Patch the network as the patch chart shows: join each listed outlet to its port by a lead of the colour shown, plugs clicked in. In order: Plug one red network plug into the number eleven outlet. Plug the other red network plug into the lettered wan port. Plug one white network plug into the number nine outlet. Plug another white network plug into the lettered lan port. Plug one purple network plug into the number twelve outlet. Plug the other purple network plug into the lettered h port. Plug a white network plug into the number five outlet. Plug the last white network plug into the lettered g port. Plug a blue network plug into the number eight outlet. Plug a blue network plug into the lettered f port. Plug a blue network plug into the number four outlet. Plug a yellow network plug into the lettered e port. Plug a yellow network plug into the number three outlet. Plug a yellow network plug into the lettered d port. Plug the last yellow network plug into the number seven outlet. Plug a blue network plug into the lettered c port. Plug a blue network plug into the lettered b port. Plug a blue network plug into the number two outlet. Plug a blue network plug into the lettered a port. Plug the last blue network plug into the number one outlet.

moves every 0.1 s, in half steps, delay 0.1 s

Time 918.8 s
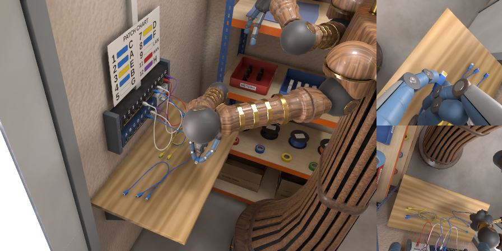C541 R594664586514597480429495430195t500382675i618500675m500625671r375500671e593623500 L523760498477588458458452423000t500479646i514500682m500524605r486501682e518660435

L487466509500536500500
L485462507500536500500
L485460507500536502500e507448485
L485460509500536502500e508448481
L485460507500536500500e512448477
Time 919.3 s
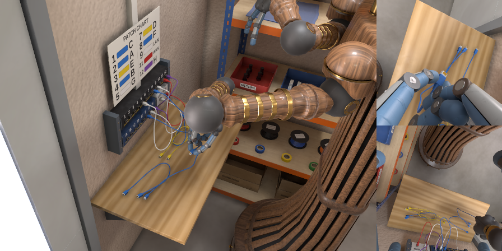C541 R594665586514597480429495430195t500382675i618500675m500625671r375500671e593623500 L518750501463587469434451443000t500479647i514500682m500525604r486501682e519647432

L482458506500536500500e517466464
L483458508500536500500e519472460
L483460508500534500500
L483460508500536500500
L483458508502536500500
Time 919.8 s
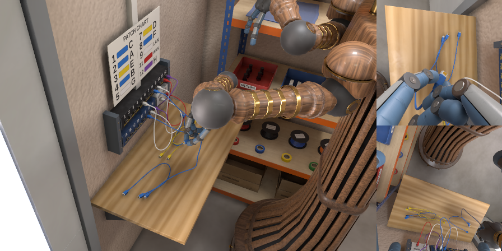C541 R594664586514597480429495430195t500382675i618500675m500625671r375500671e593623500 L512740502455587481419451466000t500479646i514500682m500524605r486501682e523636424

L482454506502536502500
L483452508500536502500
L483444508500536500500
L481432508502534500500e545468444
L481422508502534502500e546490434
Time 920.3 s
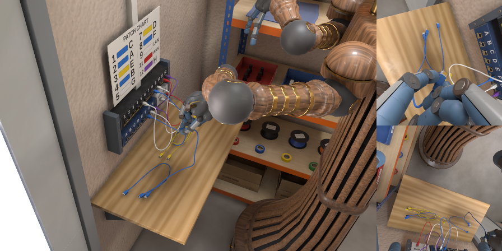C541 R594664586514597480429495430195t500382675i618500675m500625671r375500671e593623500 L506725505451587499413451499000t500479647i514500682m500525604r486501682e532622413

L481414508500534502500e544510428
L478410506500534502500e545502440
L479408508502534502500e548484450
L479406510502534504500e544488456
L481408508500534504500e539492462
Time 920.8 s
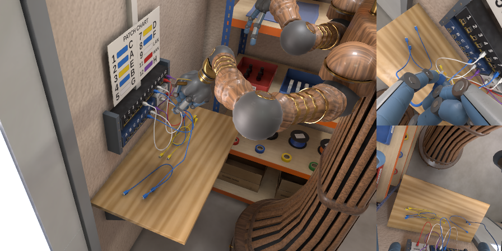C541 R594664586514597480429495430195t500382675i618500675m500625671r375500671e593623501 L500701507453587516418450527000t500479646i514500682m500524605r486501682e545618397

L483418508500530502500e532488471
L484430505502526502500e524492482
L490450505502520500500
L494468505502512500500
L498484504
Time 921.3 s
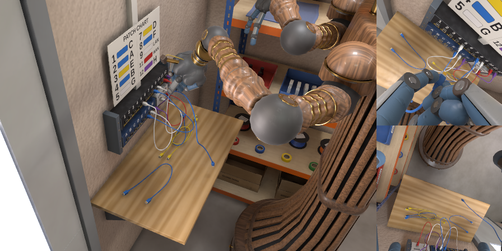C541 R594664586514597480429495430195t500382675i618500675m500625671r375500671e593623501 L495682509457586528427449546000t500479647i514500682m500525604r486501682e553615390

L502494502
hold
hold
hold
hold
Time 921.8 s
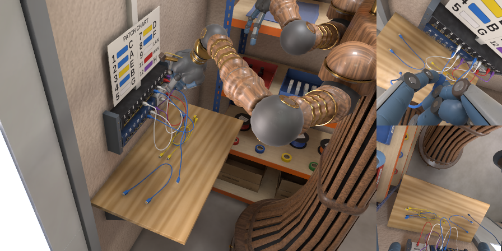C541 R594664586514597480429495430195t500382675i618500675m500625671r375500671e593623501 L495681509457586528428448546000t500479646i514500682m500524605r486501682e554615390

hold
L506500503
L506500503498502500500
hold
hold
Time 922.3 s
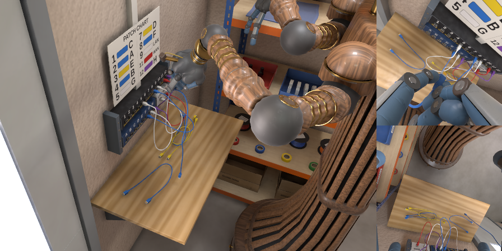C541 R594664586514597480429495430195t500382675i618500675m500625671r375500671e593623501 L495682509457586528428449547000t500479647i514500682m500525604r486501682e554615390

hold
hold
hold
hold
hold
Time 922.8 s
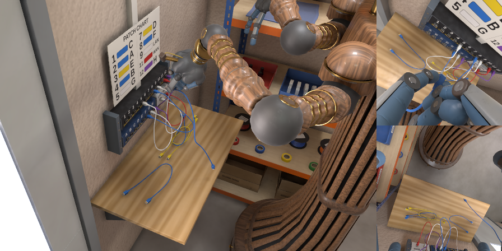C541 R594664586514597480429495430195t500382675i618500675m500625671r375500671e593623501 L495682509457586528428449547000t500479646i514500682m500524605r486501682e554615390

hold
hold
hold
hold
hold
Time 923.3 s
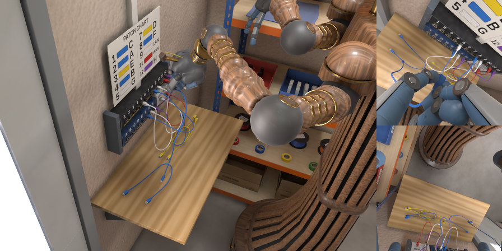C541 R594664586514597480429495430195t500382675i618500675m500625671r375500671e593623501 L495682509457586528428449547000t500479647i514500682m500525604r486501682e554615390

hold
hold
hold
hold
hold
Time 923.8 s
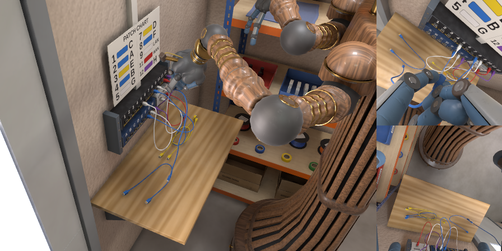C541 R594664586514597480429495430195t500382675i618500675m500625671r375500671e593623501 L495682509457586528428449547000t500479646i514500682m500524605r486501682e554615390

hold
hold
hold
hold
hold
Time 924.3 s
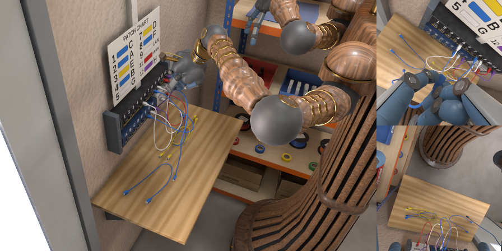C541 R594664586514597480429495430195t500382675i618500675m500625671r375500671e593623501 L495682509457586528428449547000t500479647i514500682m500525604r486501682e554615390

hold
hold
hold
hold
hold
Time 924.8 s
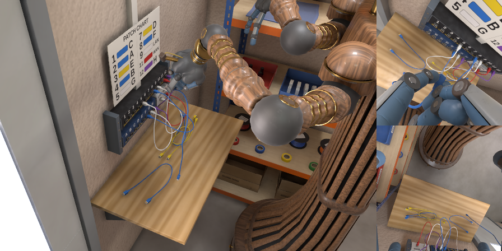C541 R594664586514597480429495430195t500382675i618500675m500625671r375500671e593623501 L495682509457586528428449547000t500479646i514500682m500524605r486501682e554615390

hold
hold
hold
hold
hold
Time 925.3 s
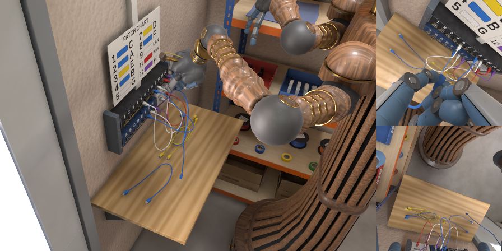C541 R594664586514597480429495430195t500382675i618500675m500625671r375500671e593623501 L495682509457586528428449547000t500479647i514500682m500525604r486501682e554615390

hold
hold
hold
hold
hold
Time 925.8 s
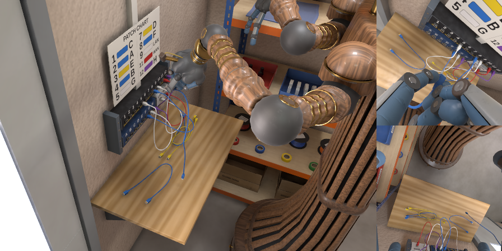C541 R594664586514597480429495430195t500382675i618500675m500625671r375500671e593623501 L495682509457586528428449547000t500479646i514500682m500524605r486501682e554615390

hold
hold
hold
hold
hold
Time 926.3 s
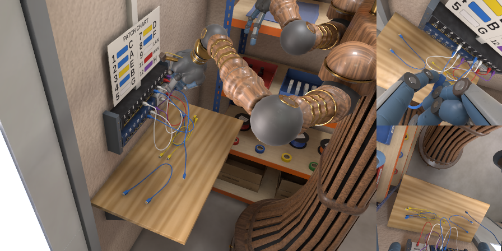C541 R594664586514597480429495430195t500382675i618500675m500625671r375500671e593623501 L495682509457586528428449547000t500479647i514500682m500525604r486501682e554615390

hold
hold
hold
L502506504500500502500
L503518506502500502500
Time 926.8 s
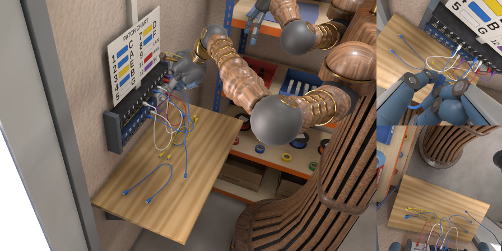C541 R594664586514597480429495430195t500382675i618500675m500625671r375500671e593623501 L495682509457586528428449547000t500479646i514500682m500524605r486501682e554615390

L503532508502502504500
L503544508503504506500e490532497
L501556514505504506500e486540497
L500564520505504508500e478546504
L496568528503504508500e467556513
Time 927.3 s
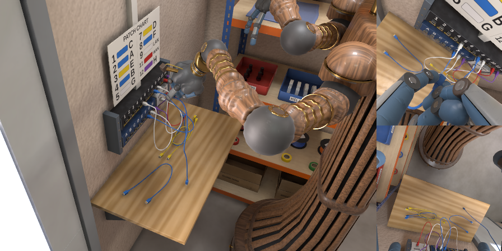C541 R594664586514597480429495430195t500382675i618500675m500625671r375500671e593623501 L494694512455583532432444547000t500479647i514500682m500525604r486501682e551622389

L493568537e458558524
L492568543500500504500e453554536
L490564547501500506500
L484562546501500506500
L478560542503500508500
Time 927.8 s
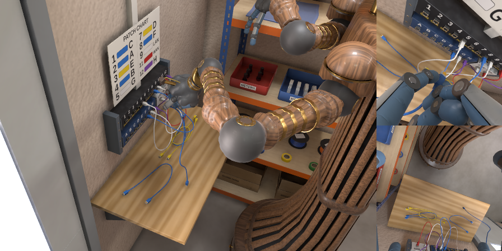C541 R594664586514597480429495430195t500382675i618500675m500625671r375500671e593623501 L491713523451580534435441548000t500479646i514500682m500524605r486501682e539636397

L469556539505500510500
L461552536507500511500
L454544528507500511500
L452534524507500509500
L452524522505500508500
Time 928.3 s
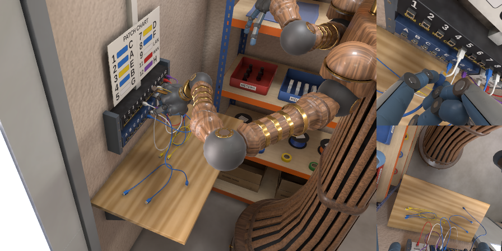C541 R594664586514597480429495430195t500382675i618500675m500625671r375500671e593623500 L479728533445574538440433545000t500479647i514500682m500525604r486500682e532654405

L456516520503500506500
L461506517
L471502515
L481498510
L488498505
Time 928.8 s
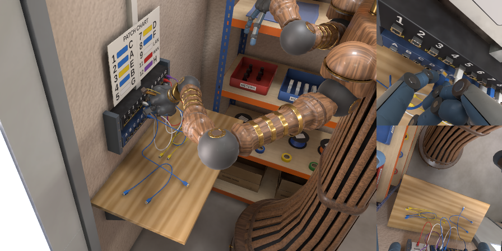C541 R594664586514597480429495430195t500382675i618500675m500625671r375500671e593623500 L468732537443572539442431544000t500479646i514500682m500524605r486500682e529659410

L496498504
hold
hold
hold
hold
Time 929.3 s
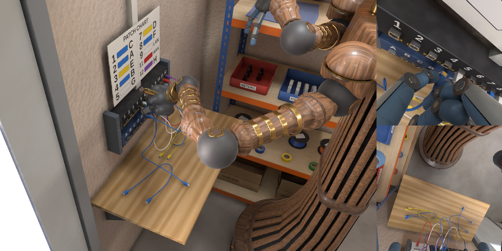C541 R594664586514597480429495430195t500382675i618500675m500625671r375500671e593623500 L467732538443572539443431544000t500479647i514500682m500525604r486500682e528659411

hold
hold
hold
hold
hold
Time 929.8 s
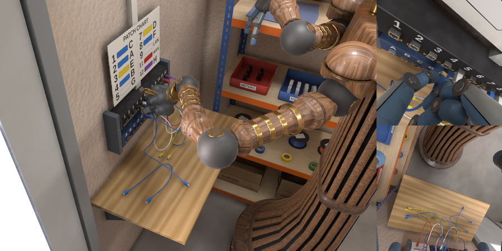C541 R594664586514597480429495430195t500382675i618500675m500625671r375500671e593623500 L467732538443572539443431544000t500479646i514500682m500524605r486500682e528659411

hold
hold
hold
hold
hold
L498498502
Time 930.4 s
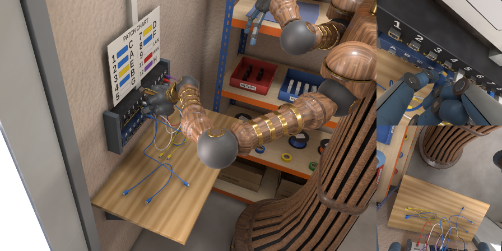C541 R594664586514597480429495430195t500382675i618500675m500625671r375500671e593623500 L467732538443572539443431544000t500479646i514500682m500524605r486500682e528659411

L492496505502500498500
L490496505
L494498505500502498500
L498498504500502498500
hold
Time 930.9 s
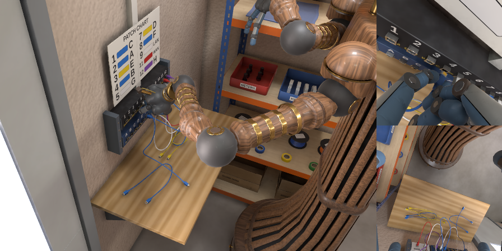C541 R594664586514597480429495430195t500382675i618500675m500625671r375500671e593623500 L464732539444573540442431544000t500479646i514500682m500524605r486500682e528658412

hold
hold
hold
L502496502495500494500
L500494502491500487500
L498492504489500487500
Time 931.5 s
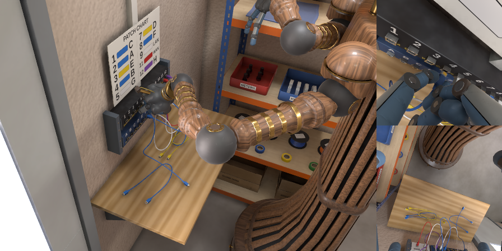C541 R594664586514597480429495430195t500382675i618500675m500625671r375500671e593623500 L464732539447575538439434545000t500479646i514500682m500524605r486500682e527656413

L499492506491500489500
hold
hold
L502498500
L502496502
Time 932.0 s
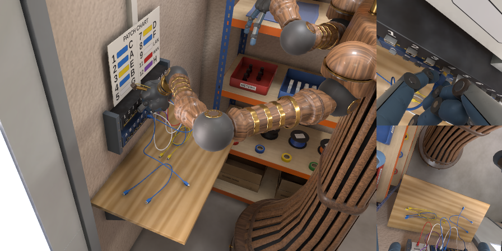C541 R594664586514597480429495430195t500382675i618500675m500625671r375500671e594623500 L463731539452581535435441548000t500479646i514500682m500524605r486501682e525649417

hold
L504496502502500502500
L502498498503500506500
L502500496503500506500
L504502496505498508500
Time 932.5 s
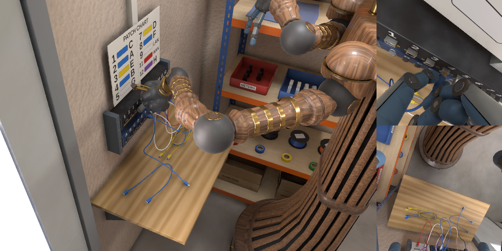C541 R594664586514597480429495430195t500382675i618500675m500625671r375500671e593623500 L463731539450579536437439547000t500479646i514500682m500524605r486500682e525650416

L504502498507496507500
L504502500505494508500
L502500502503492508500
L503500506503492506500
L503498506502492504500
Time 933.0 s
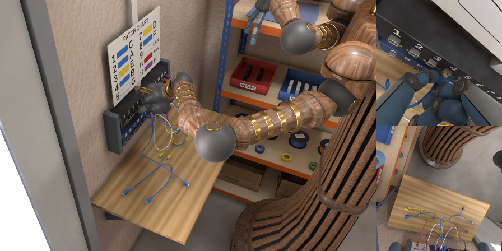C541 R594664586514597480429495430195t500382675i618500675m500625671r375500671e593623500 L463732538444574536439433541000t500479646i514500682m500524605r486499682e527656414

L501498506502494502500
L501500508500494502500
L499500508
L499498506500496500500
L498498504
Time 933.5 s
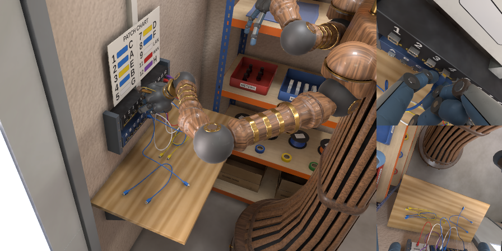C541 R594664586514597480429495430195t500382675i618500675m500625671r375500671e593623500 L463732539441573534438432538000t500479646i514499682m500524605r486498682e526659416

hold
hold
L500500504
hold
L501500506
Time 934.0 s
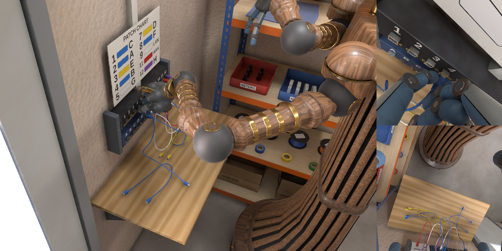C541 R594664586514597480429495430195t500382675i618500675m500625671r375500671e593623500 L463731540441573534437432537000t500479646i514498682m500524605r486498682e526659416

hold
hold
hold
hold
hold
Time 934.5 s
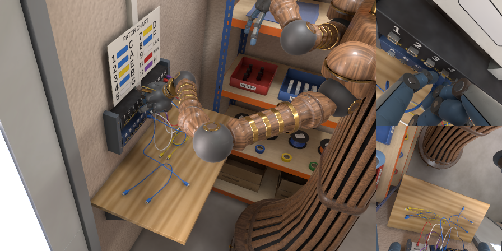C541 R594664586514597480429495430195t500382675i618500675m500625671r375500671e593623500 L463731540440573533437432537000t500479646i514498682m500524605r486498682e525659417

L497500506
L495500507
L493498507
L491498509
hold
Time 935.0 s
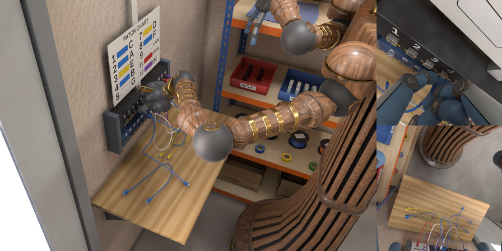C541 R595664586514597480429495430195t500382675i618500675m500625671r375500671e593623501 L462731540441573534437432537000t500479646i514497682m500524605r487497682e525659417

L497502506
L500502504
L504502502
hold
hold
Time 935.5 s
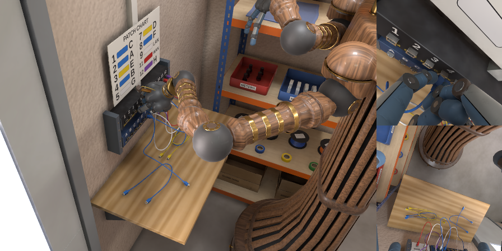C541 R594664586514597480429495430195t500382675i618500675m500625671r375500671e593623501 L462731540441573534437432537000t500479646i514498682m500524605r487498682e525659417

hold
hold
L500500504502500500500
L502500502506500497500
L502500502510502497500
L502498502512502495500
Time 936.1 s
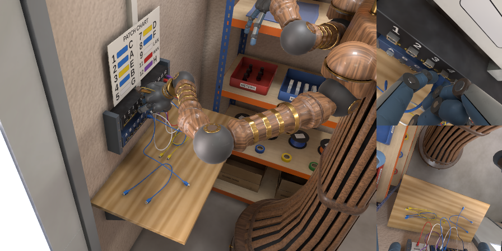C541 R594664586514597480429495430195t500382675i618500675m500625671r375500671e593623501 L462731540441573535436431535000t500479646i514498682m500524605r487498682e526660416

L502498500514500495500
L502498502514500495500
L502496502510500497500
L502496502508502497500
hold
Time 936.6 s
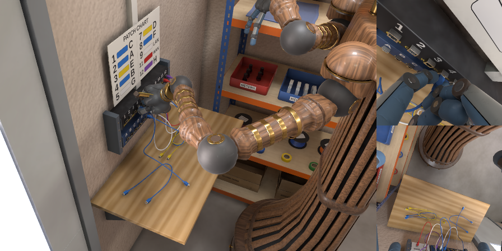C541 R594664586514597480429495430195t500382675i618500675m500625671r375500671e593623501 L462731540444571543433431528000t500479646i514499682m500524605r486498682e529664411

L504496502502500500500
hold
hold
Li508502501r492503501
Lt500495495i508503501r492505501
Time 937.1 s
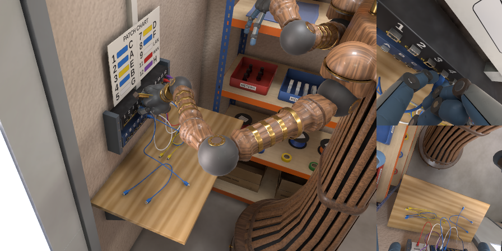C541 R594664586514597480429495430195t500382675i618500675m500625671r375500671e593623500 L462731540445571544433431527000t500479646i514499682m500524605r486498682e529664410

Li508504501r492506501
Lt500495496i508502501r492502501
L502500502t500495495i505499500r496498500
Lt500495492i500498498r496494499
Li499497498r498492499
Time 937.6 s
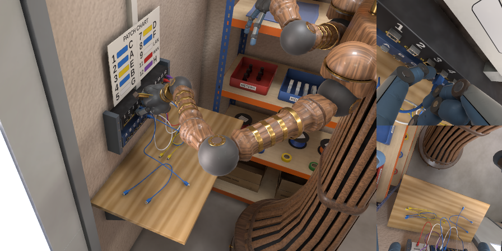C541 R594664586514597480429495430195t500382675i618500675m500625671r375500671e593623500 L462731540445571544433431527000t500479648i524501682m500524605r478503682e529664410

Lt500495492i496498497r500491498
Lt500495493i497499498r505492496
Li498501499r508496496
Lt500495494r506503498
Lt500495495r501506501
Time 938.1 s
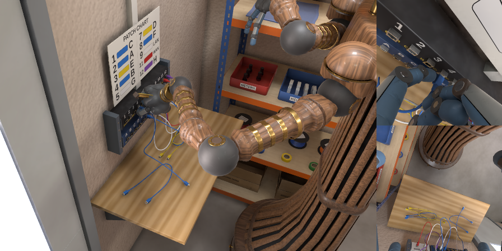C541 R594664586514597480429495430195t500382675i618500675m500625671r375500671e593623500 L462731540445571544433431527000t500479646i520500679m500524604r484493677e529665410

Lr498506502
Lt500495495r497507502
L504496504t500495495r499503501
L507496505500500498500r499500501
L510498505501496492500t500495492
